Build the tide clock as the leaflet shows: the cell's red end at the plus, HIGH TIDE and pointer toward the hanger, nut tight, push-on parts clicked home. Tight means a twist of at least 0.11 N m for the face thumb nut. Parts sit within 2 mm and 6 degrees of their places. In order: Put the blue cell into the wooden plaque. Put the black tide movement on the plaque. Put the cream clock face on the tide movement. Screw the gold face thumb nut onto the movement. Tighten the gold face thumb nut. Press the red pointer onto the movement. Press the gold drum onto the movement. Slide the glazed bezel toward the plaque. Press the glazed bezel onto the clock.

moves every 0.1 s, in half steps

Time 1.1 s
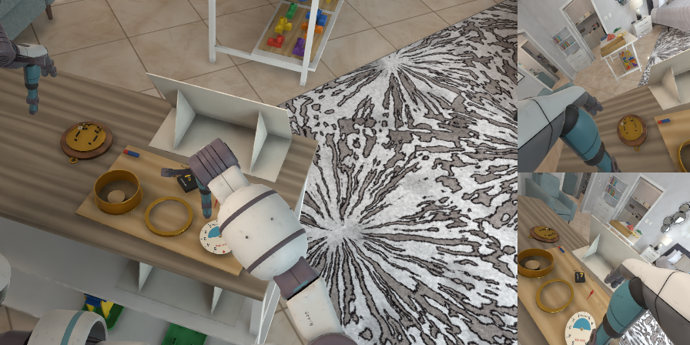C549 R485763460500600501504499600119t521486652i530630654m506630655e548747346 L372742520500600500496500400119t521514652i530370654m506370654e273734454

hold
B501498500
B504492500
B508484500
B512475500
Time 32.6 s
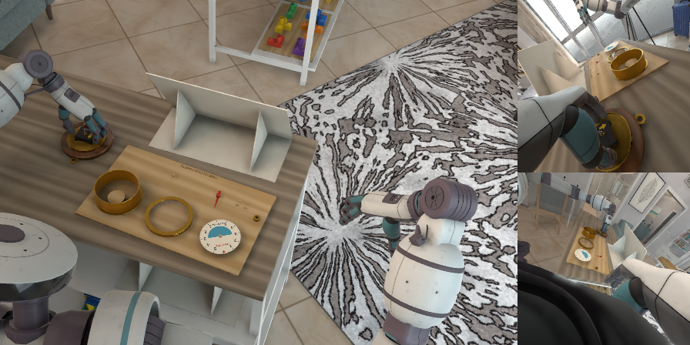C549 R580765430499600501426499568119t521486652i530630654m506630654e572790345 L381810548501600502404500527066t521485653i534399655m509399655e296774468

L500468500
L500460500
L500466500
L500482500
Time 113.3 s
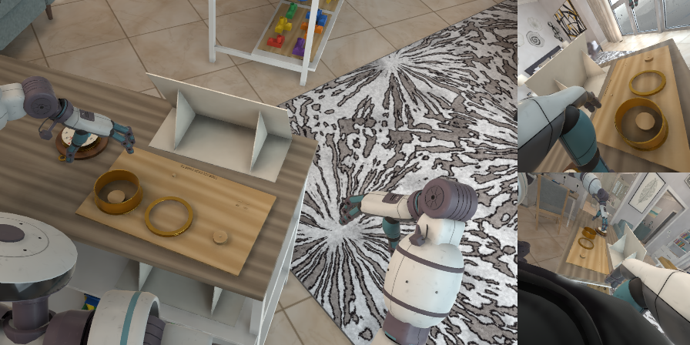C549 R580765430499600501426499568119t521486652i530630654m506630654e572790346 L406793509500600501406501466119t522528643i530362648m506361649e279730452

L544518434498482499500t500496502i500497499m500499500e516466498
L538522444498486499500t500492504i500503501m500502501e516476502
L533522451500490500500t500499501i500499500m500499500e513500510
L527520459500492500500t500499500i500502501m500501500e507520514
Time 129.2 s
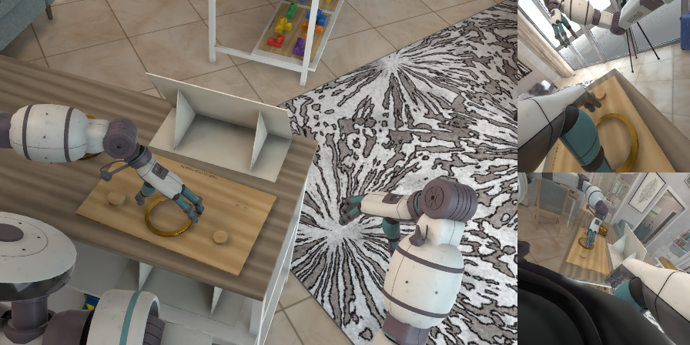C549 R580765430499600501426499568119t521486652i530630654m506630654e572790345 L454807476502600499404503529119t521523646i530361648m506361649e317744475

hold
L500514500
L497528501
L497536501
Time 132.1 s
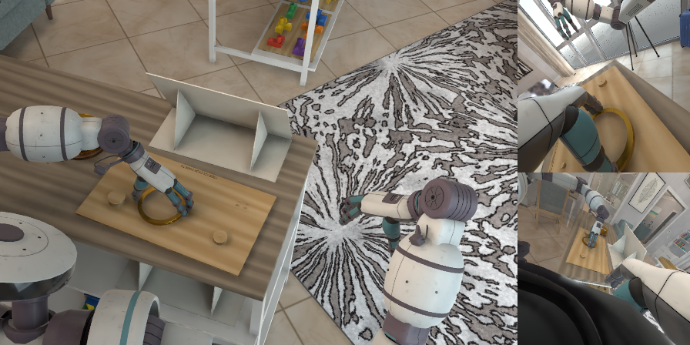C549 R580765430499600501426499568119t521486652i530630654m506630654e572790345 L447814485503600499404503529119t522517650i530369653m506367653e312751474

L466500553
L466500553
L464502552
L463502554e484512496
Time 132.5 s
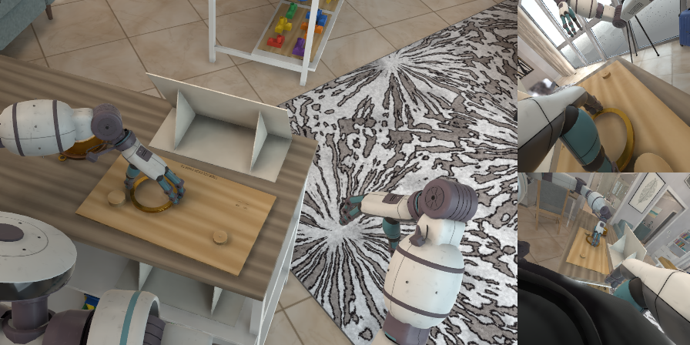C549 R580765430499600501426499568119t521486652i530630654m506630654e572790345 L439814497503600499404503529119t522517650i530369653m506367653e308754473

L464502552t499493502i500505502e487504495
L462500552500494500500e481498493
L459500548500486500500e474496490
L456504540500478500500i500507502m500504501
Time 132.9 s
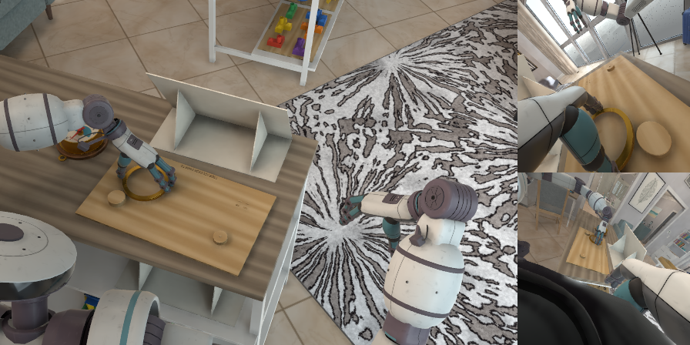C549 R580765430499600501426499568119t521486652i530630654m506630654e572790345 L432814507504600498403504525119t521516651i531368653m506366653e304755472

L454502533501472503500
L454502524501468503500
L456502519502466501500
L459502516500464500500e458474477
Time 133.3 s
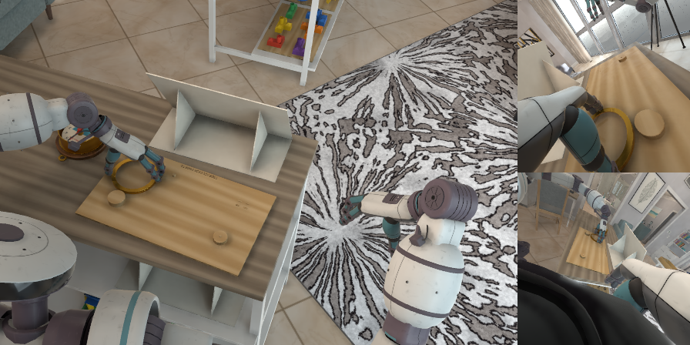C549 R580765430499600501426499568119t521486652i530630654m506630654e572790345 L423814513503600499400503505119t521516651i531368653m506367653e295753467

Re501498498 L462502513500466500500e461468474
L466504510499466502500
L467502506502466501500
L470504499500466500500
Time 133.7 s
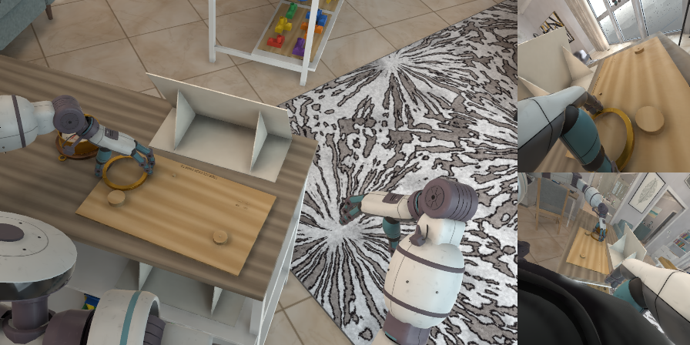C549 R580765430499600501426499568119t521486652i530630654m506630654e572789345 L416814515503600500402503481119t520516650i531368653m506367653e288747463

L470502499500466500500
L474504496499466502500e479462478
L474504496499466502500e481456477
L474502494499466502500t502493502i498506502e484462481
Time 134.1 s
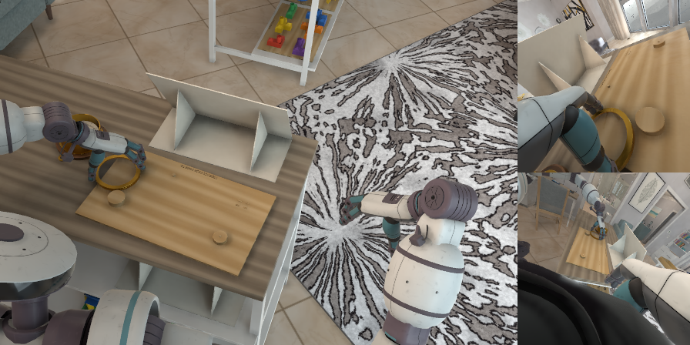C549 R580765430499600501426499568119t521486652i530630654m506630654e572790345 L411814514504600501409503459119t520516650i531369653m506367653e283740458

L474504496499466502500e482468480
L474502496501464503500
L474506494499464502500
L476502495499466502500
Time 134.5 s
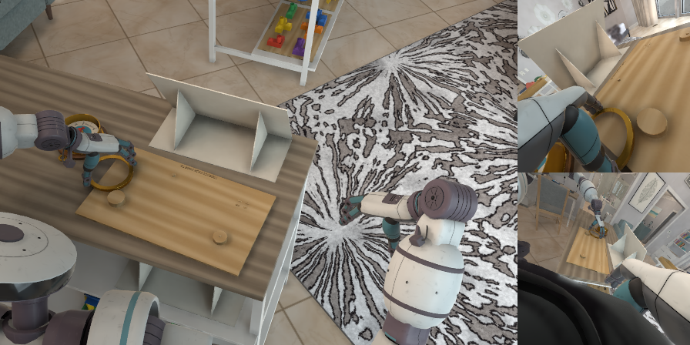C549 R580765430499600501426499568119t521486652i530630654m506630654e572790345 L406814514503600501422503438119t522516651i530368653m506367653e280735454

L476504495499466502500
L474504494499466502500
L474504494499466502500e492494493
L474504496499466502500e496492494
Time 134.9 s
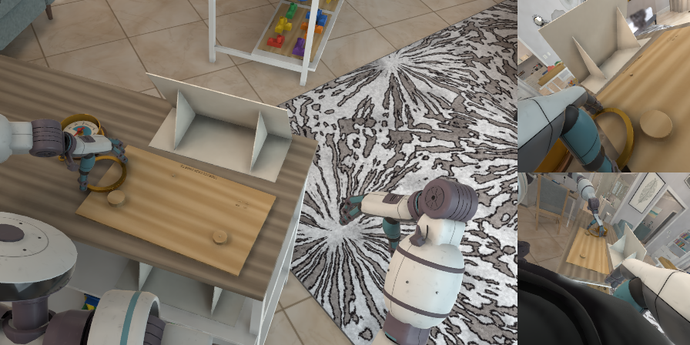C549 R580765430499600501426499568119t521486652i530630654m506630654e572789345 L401814513503600502438504422119t522516651i530368653m506367653e277734452

L474504494499466502500t499494502m500505501e500490496
L476506495499466502500
L478504495499468504500
L484504498499476504500t500497501i500503501m500502500
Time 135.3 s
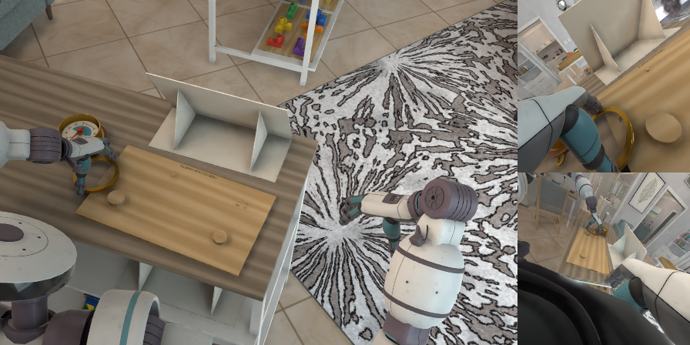C549 R580765430499600501426499568119t521486652i530630654m506630654e572789345 L396814512503600503458504410119t522516651i530368653m506368654e276733451

L491502496t501500500i500499500m500499500
hold
Lt500501499i500499499m500499499
Lm500499499
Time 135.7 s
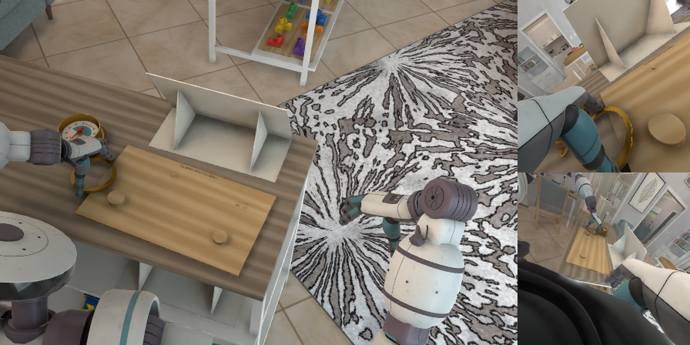C549 R580765430499600501426499568119t521486652i530630654m506630654e572789345 L395814512502600503462503408119t522517651i530367652m506366653e276733451

Lt500502499i500498499m500498499
Lt500505497i500495496m500495497
Li499493495
Li500491493
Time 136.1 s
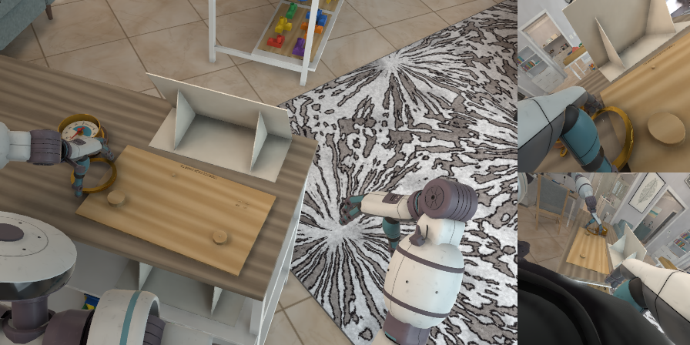C549 R580765430499600501426499568119t521486652i530630654m506630654e572789345 L395815511501600503462503407119t522520649i530365651m506363651e277733451

Li500496497
Li500500501
hold
hold
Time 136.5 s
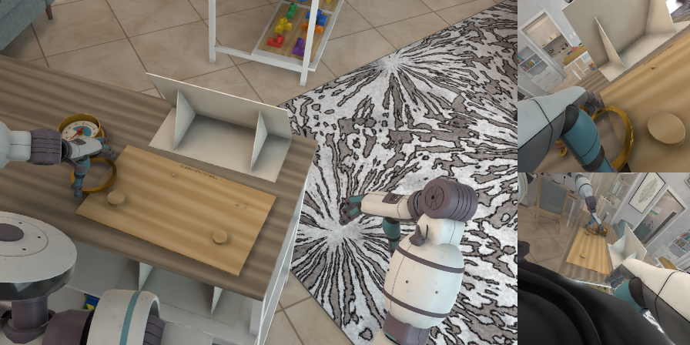C549 R580765430499600501426499568119t521486652i530630654m506630654e572789345 L395815511501600502462503407119t522522647i530360648m506361650e277733451

hold
L501504503498500495500t500501500
L500508504496498490500
L499512504495498485500
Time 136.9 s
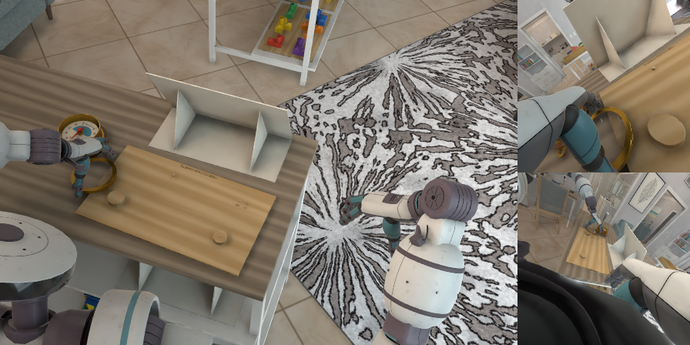C549 R580765430499600501426499568119t521486652i530630654m506630654e572789345 L395815512503600501462503407119t522523647i530361649m506361650e276734451

L499510504497500486500
hold
hold
hold
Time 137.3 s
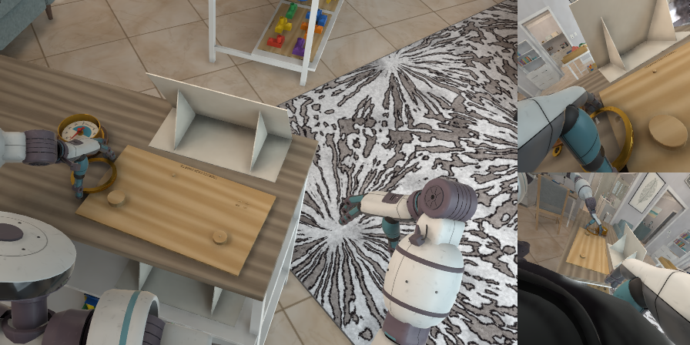C549 R580765430499600501426499568119t521486652i530630654m506630654e572789345 L395817512511599500463504407119t522523647i530361649m506361650e273737450

Lt500497501i500504502m500502501
Lt500493503i500507504m500506503
Li500507504m500509505
Li500507503m500505503
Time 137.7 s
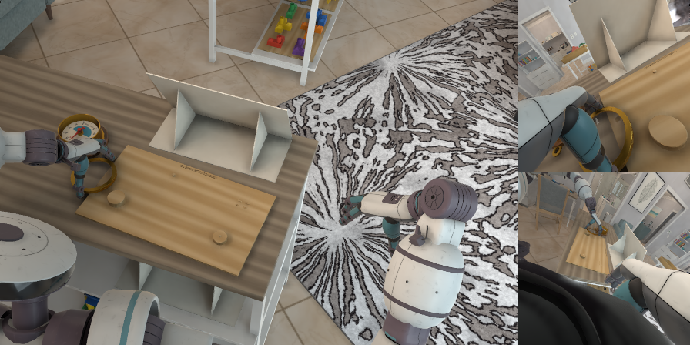C549 R580765430499600501426499568119t521486652i530630654m506630654e572789345 L395817512511599500463504407119t522519649i530366652m506366653e273737450

Lt500502499i500503501m500505502
L500502500t499498500i500505502m500501500
Lt500492502i500507503m500502500
Lt500485504i500510503m500503500
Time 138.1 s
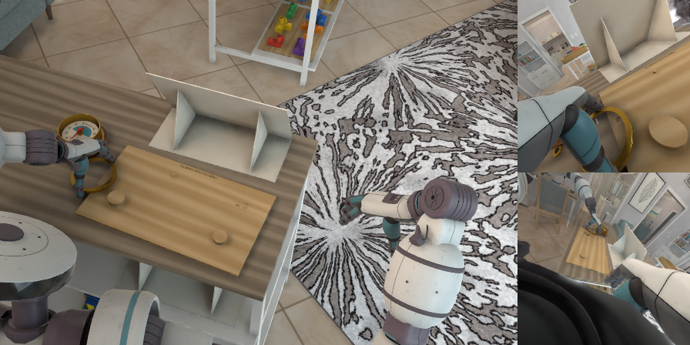C549 R580765430499600501426499568119t521486652i530630654m506630654e572789345 L395817512511599500463504407119t522519649i530368653m506368654e273737450

Li500511503m500504500
hold
Lm500505501
L502496501i499511504
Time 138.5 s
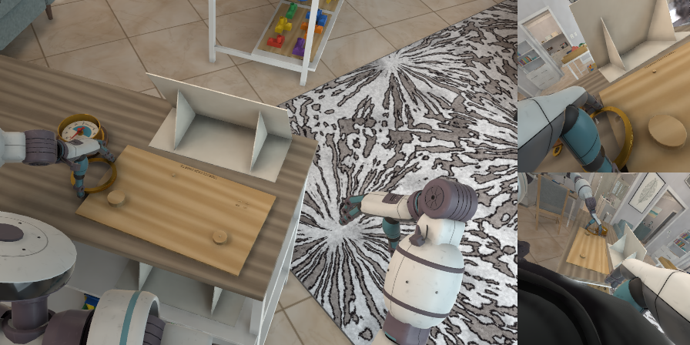C549 R580765430499600501426499568119t521486652i530630654m506630654e572789345 L395816512510599499463503407119t522517650i530368653m506368653e273737450

L500490500
L500482500e500488496
L500472500e499480493
L500466500e499482493
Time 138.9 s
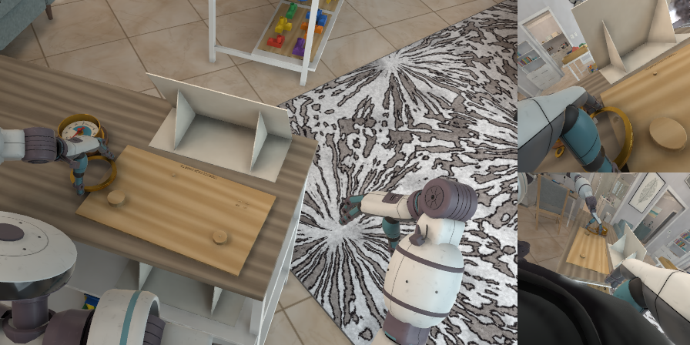C549 R580765431499600500426499568119t521486652i530630654m506630654e572789345 L395814512511599499463504407119t522516650i530367652m506367654e273735449

L500466500e499482493
L500478500
hold
hold
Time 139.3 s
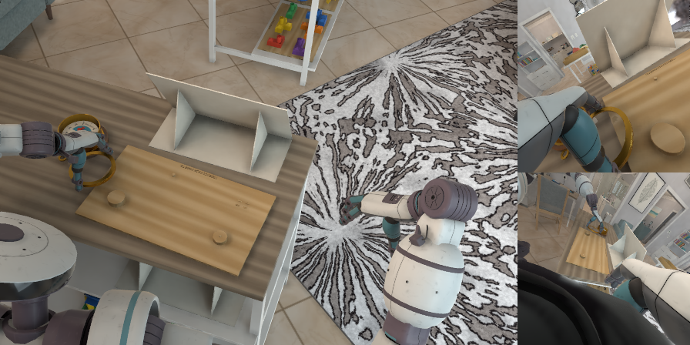C549 R580765430499600501426499568119t521486652i530630654m506630654e572789345 L395809512511599500463504407119t522516650i530367652m506367654e273733448

L500484500
L499464502t499491502i499513504m500507501
L496440509
L488428523e497470486
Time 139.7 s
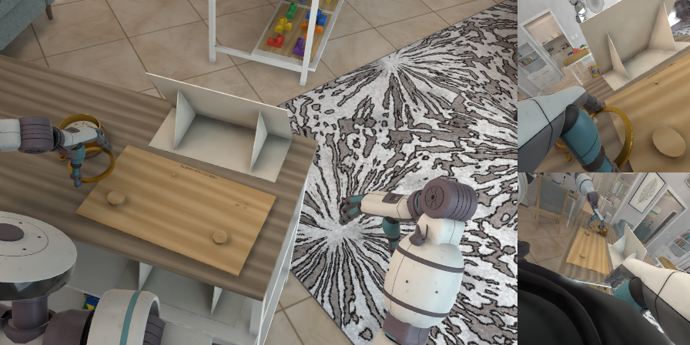C549 R580765431499600501426499568119t521486652i530630654m506630654e572789345 L395803513511599500463504407119t522516650i530367652m506367654e273731447

L478436549501500503500e504470491
L468454573503500503500e507484499
L462478588503500503500e507498505
L458490593503500503500e509506510
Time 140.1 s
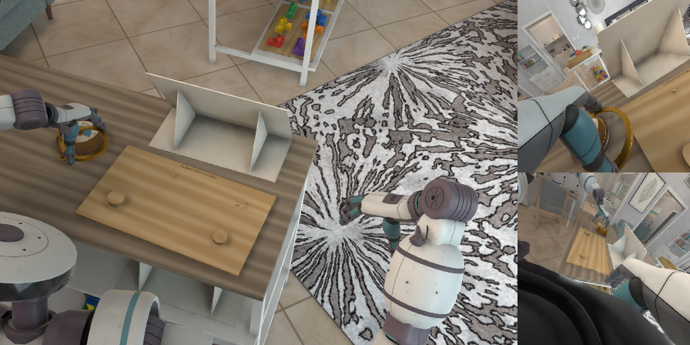C549 R580765430499600501426499568119t521486652i530630654m506630654e572789345 L389794526509600501462504407119t522517650i530367653m506368654e273727446

L458498593502500505500e510508513
L460502589e513512516
L467512577503498503500e513514516
L473524560505498504500e511516515
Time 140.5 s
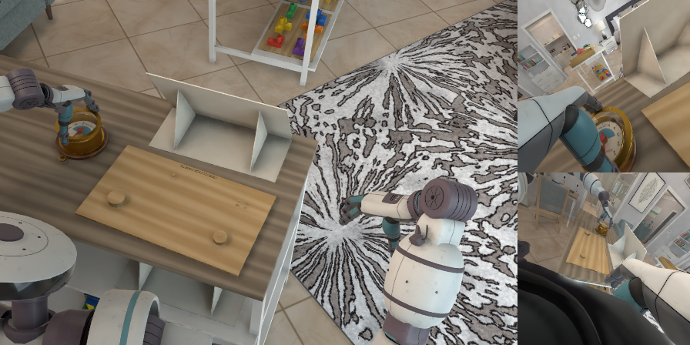C549 R580765431499600501426499568119t521486652i530630654m506630654e572789345 L381794543506600501462503407119t522517650i530367653m506368654e276730449

L484534535e506516511
L494534515e501516507
L499522502e497510501
Le498502499
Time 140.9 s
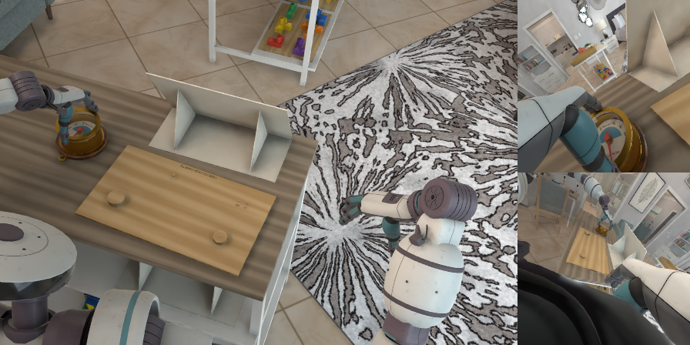C549 R580765431499600500426499568119t521486652i530630654m506630654e572789345 L379801548505600502463504407119t522517650i530367653m506368654e277733451

hold
hold
hold
hold
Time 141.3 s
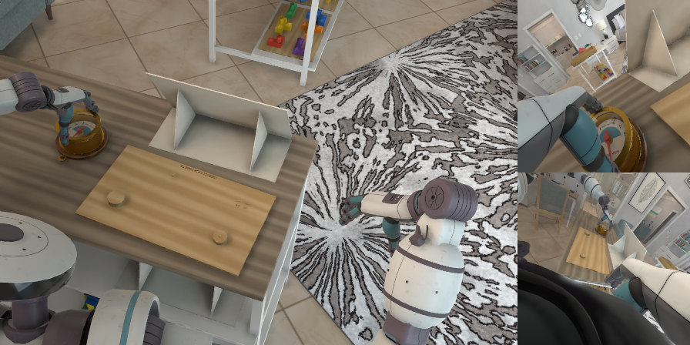C549 R580765430499600501426499568119t521486652i530630654m506630654e572789345 L379801548505600503463505407119t522517650i530367653m506368654e277733451

L500504504494500504500t498490502m501506501
L501508507491500507500
L504508506493500508500
L501506503497500503500
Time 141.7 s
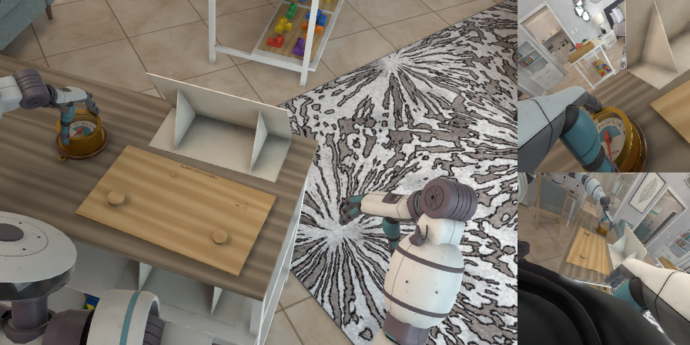C549 R580765431499600500426499568119t521486652i530630654m506630654e572789345 L379803549502600498463499407119t522517650i530367653m506368654e280732453

hold
hold
L499496497
L500498496
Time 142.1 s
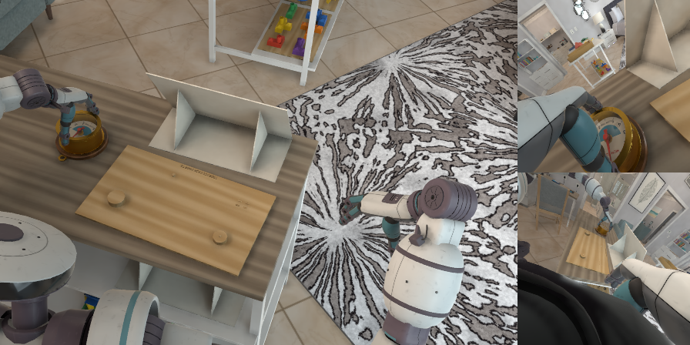C549 R580765430499600501426499568119t521486652i530630654m506630654e572789345 L379803549502600498463499407119t522517650i530367653m506368654e280733453

L500500496
L499502497502500501500
L499502497503500499500
L499504497505500498500
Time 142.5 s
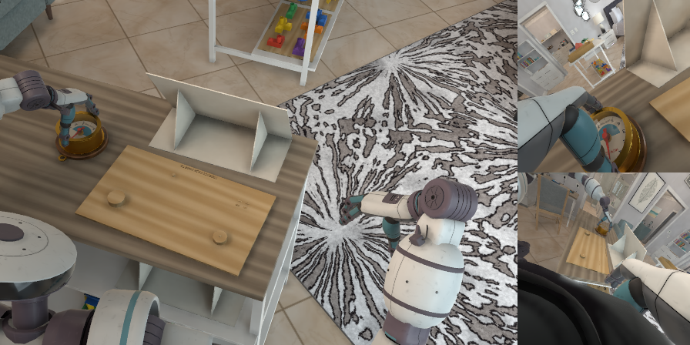C549 R580765431499600501426499568119t521486652i530630654m506630654e572789345 L379804548502600499463500407119t522517650i530367653m506368654e279733453

L501504498505500498500
L500504500505500498500
hold
hold
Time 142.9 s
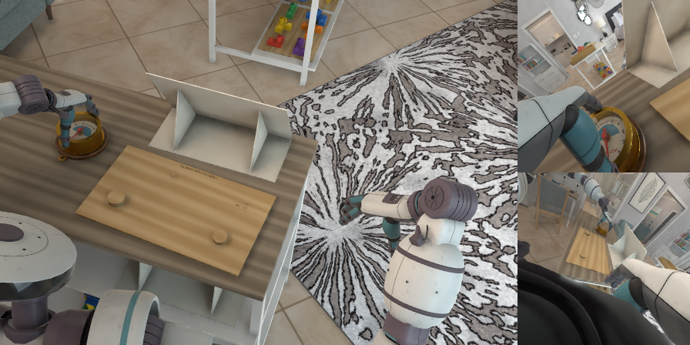C549 R580765430499600501426499568119t521486652i530630654m506630654e572789345 L379804548503600502463503407119t522517650i530367653m506367654e278734452

hold
L500508500t500483503i499518505m501509501
L500514500t500475504i498523506m501512501
L500518500i498524506
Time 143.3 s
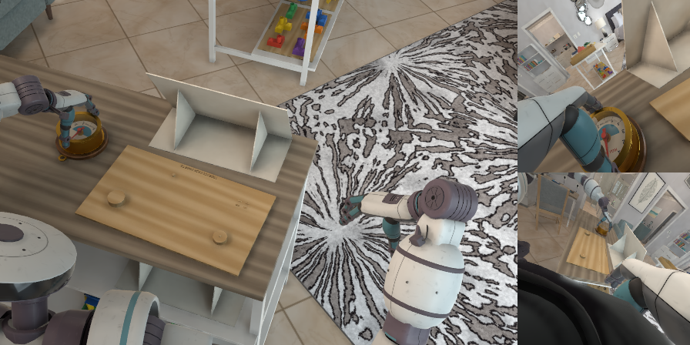C549 R580765430499600501426499568119t521486652i530630654m506630654e572789345 L379804548503600503463504407119t522516650i530368653m506368654e278734452

L500524500t500475504e503504503
L500530500e503504503
L498534499t500472504i500522505m500511501
L497534501
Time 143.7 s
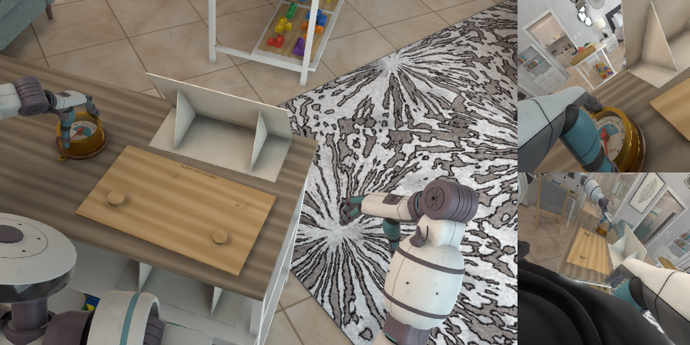C549 R580765430499600501426499568119t521486652i530630654m506630654e572789345 L379805548504600503463504407119t521515651i530367652m506367653e278734452

hold
L499524502
L500516504t500475503i499523506m500512501
L500508504t500477503i499522506m500512502
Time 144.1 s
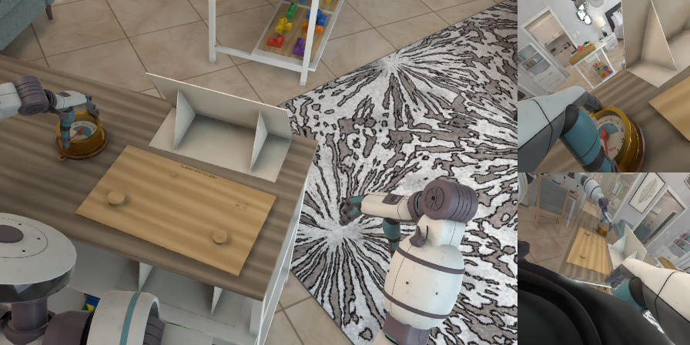C549 R580765430499600501426499568119t521486652i530630654m506630654e572790345 L379805548503600502463503407119t522514651i530366652m506366653e278734452

L500502504
L500500504t500478503
hold
L501502503t499479503i499521506m500511502
Lt499480503
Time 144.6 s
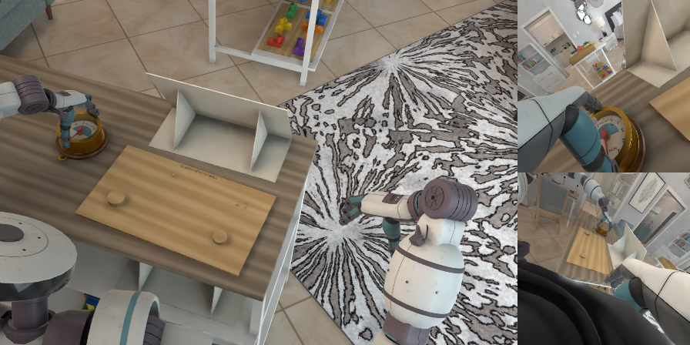C549 R580765430499600501426499568119t521486652i530630654m506630654e572789345 L379805548503600502463503407119t522514651i530366652m506366653e278734452

hold
L501504503t499491502i500510504m500505501
Lt500499500i501500500m500500499
Lt500500501i500499499m500499499
Lt500500501m500499499
Lt500500501i500499499m500499499
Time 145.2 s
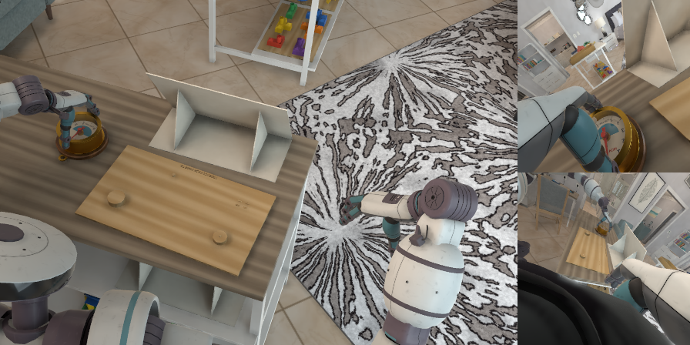C549 R580765430499600501426499568119t521486652i530630654m506630654e572789345 L379805548503600502463503407119t522518650i531365651m506365652e278734452

Li500498499m500498499
Lt501501500i500495497m500495497
Lt500505496i500494496m500493495
Lt499510493i499493494m500491493
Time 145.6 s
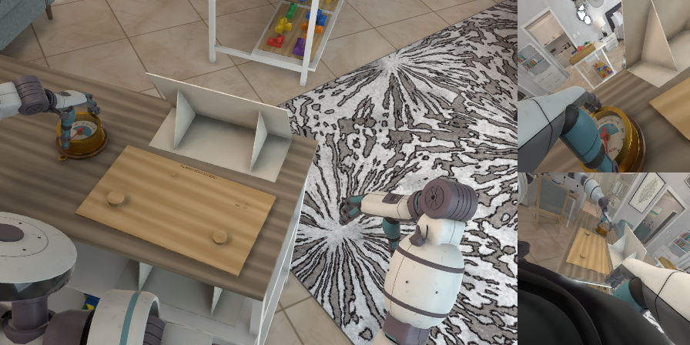C549 R580765430499600501426499568119t521486652i530630654m506630654e572789345 L379805548503600502463503407119t523520650i531361648m506360649e278734452

Lt499508494i499495496m500494495
Lt499503497i500498498m500497498
Lt502498501i500501501m500501501
Lt500498501i500503502m500502502
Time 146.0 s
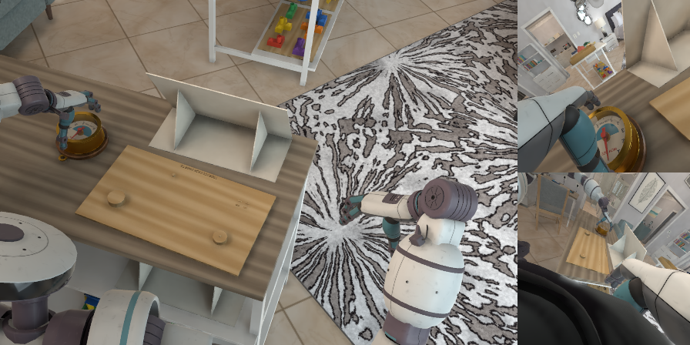C549 R580765430499600501426499568119t521486652i530630654m506630654e572789345 L379805548503600502463503407119t522527644i530357645m505355645e278734452

Lt501499501m500503502
Lm500503502
Lt501499500
Lt500499500
